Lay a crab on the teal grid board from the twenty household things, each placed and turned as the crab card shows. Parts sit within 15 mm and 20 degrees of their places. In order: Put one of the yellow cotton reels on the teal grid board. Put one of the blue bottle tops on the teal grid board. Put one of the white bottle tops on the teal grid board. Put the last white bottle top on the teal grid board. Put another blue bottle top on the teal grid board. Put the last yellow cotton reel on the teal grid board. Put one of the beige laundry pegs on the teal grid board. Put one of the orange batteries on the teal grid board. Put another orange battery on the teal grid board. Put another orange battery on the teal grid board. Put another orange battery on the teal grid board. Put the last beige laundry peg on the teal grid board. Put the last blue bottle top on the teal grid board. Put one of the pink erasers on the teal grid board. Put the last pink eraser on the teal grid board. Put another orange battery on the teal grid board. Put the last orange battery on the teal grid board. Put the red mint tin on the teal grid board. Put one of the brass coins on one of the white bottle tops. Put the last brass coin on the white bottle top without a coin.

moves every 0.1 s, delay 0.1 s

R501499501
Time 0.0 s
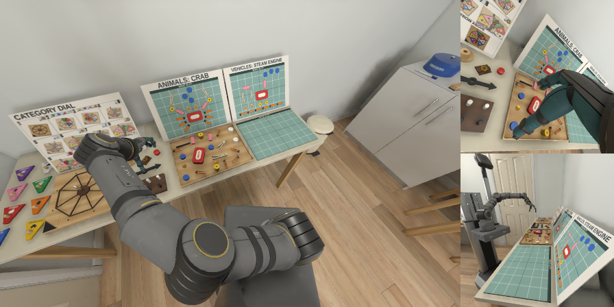C556 R425619327500600500504500600081t513490603i518589604m503589605e488574252

Re502497503
R501500501e505491508
Re509486512
Re510485514
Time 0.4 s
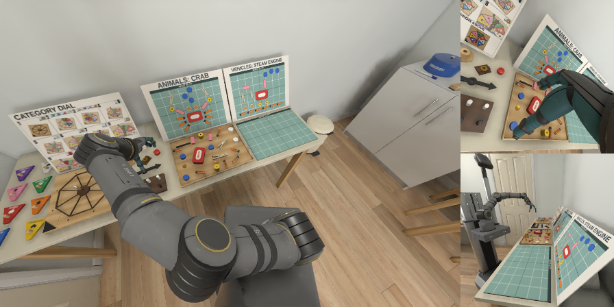C556 R425619327500600500504500600081t513490603i518589604m503589605e489573253

Re510486515
R501499500
hold
hold
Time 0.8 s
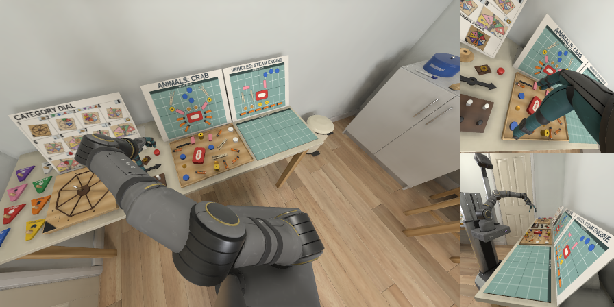C556 R425619327500600500504500600081t513490603i518589604m503589605e492568258

hold
R501499501 B501500502
B507498512
B516496528
B525495544
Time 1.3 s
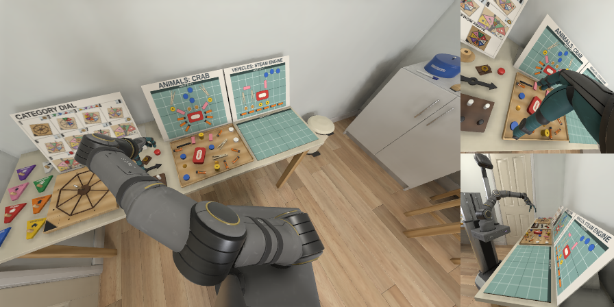C556 R424619327500600500504500600081t513490603i518589604m503589605e493568259

B532494557
B538493567
B541492572
B542492573
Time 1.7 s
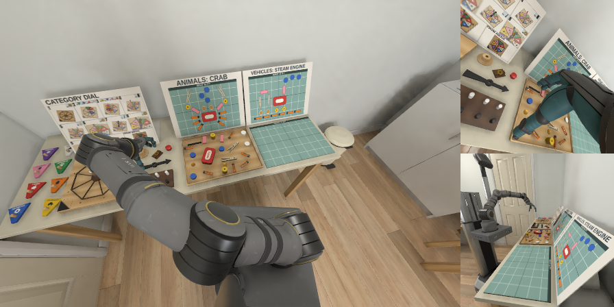C556 R423614323500600500501500600081t513490603i518589604m503589605e493563256

B540492570
B535493562
B528494550
B520496535
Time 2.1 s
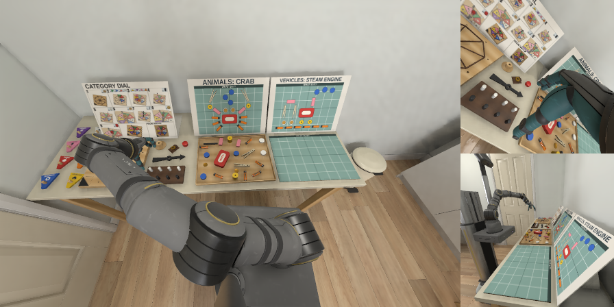C556 R426617323500600500502500600081t513490603i518589604m503589605e495566256

B510498518
hold
hold
hold
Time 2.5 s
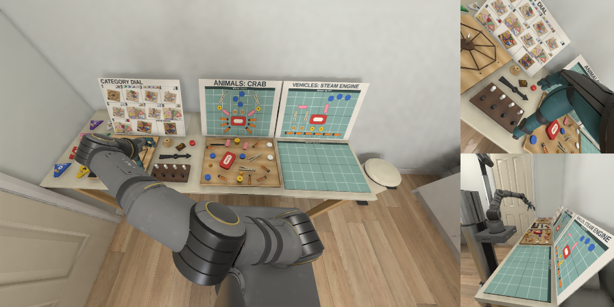C557 R428613321500600500504500600081t513490603i518589604m503589605e496561252

hold
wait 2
R502499501
R507494504501502500500
R520483510502507500500
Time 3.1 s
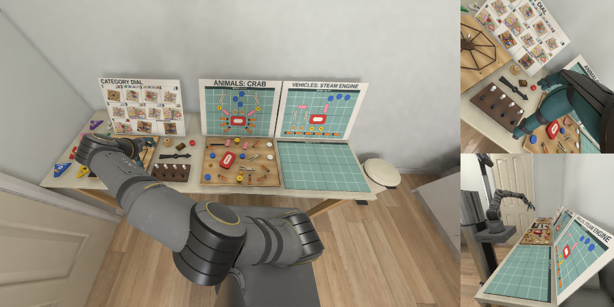C557 R428613322500600500504500600081t513490603i518589604m503589605e496561253

R539467517503514499500
R561454524504521499500e524478501
R575446526505527502500e533472500
R581449524508530508500e543469497
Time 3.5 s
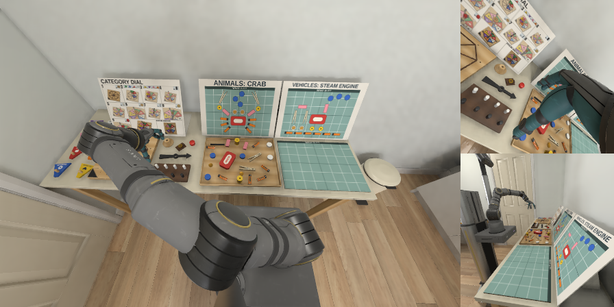C557 R439603326501600504518496598081t513490603i518589604m503589605e501557252

R582459522509532513500e551469496
R584480521508533516500e557471502
R587506523504533515500e560475513
R585536522500532512500e558482525
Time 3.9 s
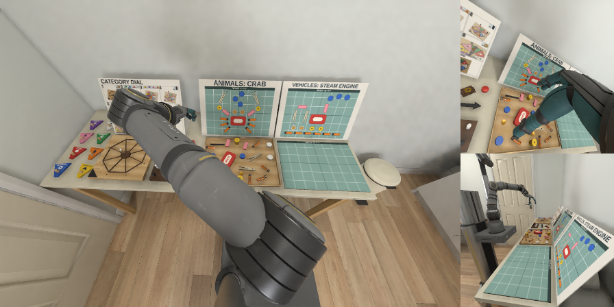C556 R467588335490598515554493584081t513490603i518589604m503590605e518546251

R578564516495528507500e552489537
R567586505492524502500e543496547
R556598491490518497500e532503552
R546600478489513494500e521509554
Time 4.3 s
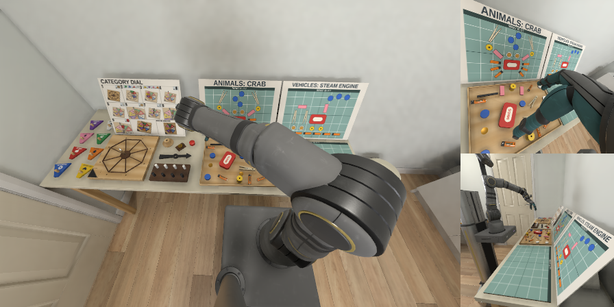C557 R495606341484597516580503560081t513490603i518589604m503590605e537541262

R538593469489508492500e511512550
R532579465491505491500e503514544
R526561467493502492500e498513534
R519542475495501494500e496510524
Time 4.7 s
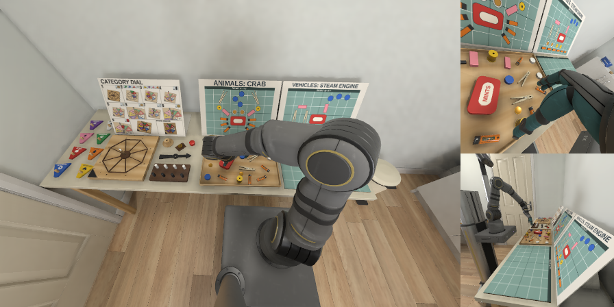C557 R510640331494600505587503549081t513490603i518589604m503590605e543544280

R511523485496500496500
R505509493498500498500
hold
hold
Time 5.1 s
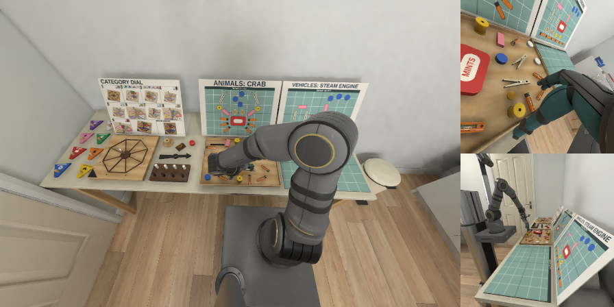C557 R515651324500600500587500548081t513490603i518589604m503590605e541547287

hold
hold
hold
R501499501
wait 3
R500511500t500504501i500496501m500496500
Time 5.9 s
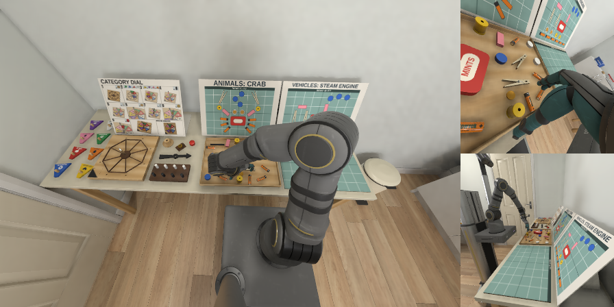C557 R515651324500600500588500548081t513490603i518589604m503590605e542547286

R499522499t500510501i500490501m500490500
R500530499t500511501i500488501m500488500
R500530500t500513500i500488500m500488500
R501525500t500511500i500489500m500488500
